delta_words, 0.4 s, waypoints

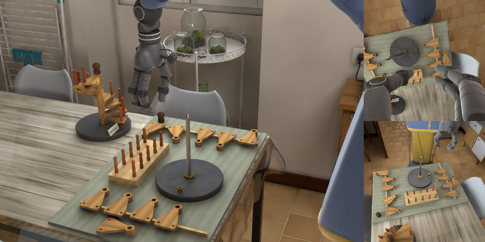R -101 600 1287, 0 100 0, -61 0 -79, 49, tips 0 -36 176, 15 35 178, -15 35 178. Base. Camera 1735, -1 46 89, 100 3 0

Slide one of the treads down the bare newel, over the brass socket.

R left 47 down 108 near 2 tipaway 2 cw 26 tipleft 3 open 4t500498500i500502500m500502500
